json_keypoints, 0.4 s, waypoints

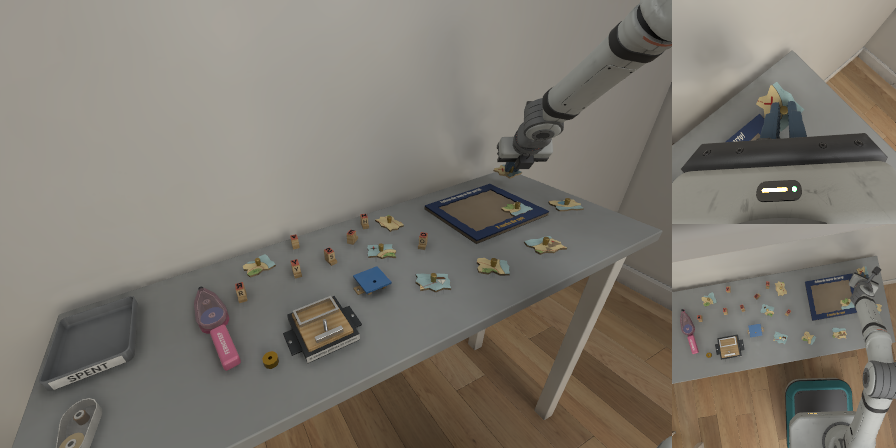R 776 -134 68, 58 -31 -76, -47 -88 0, 10. Camera 84 527 465, 83 -19 -53, -28 -96 -9
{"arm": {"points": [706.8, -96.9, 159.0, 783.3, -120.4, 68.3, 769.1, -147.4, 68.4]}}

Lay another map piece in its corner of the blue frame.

{"arm": {"points": [691.1, -113.7, 161.7, 770.3, -98.6, 72.3, 771.8, -118.5, 72.4]}}
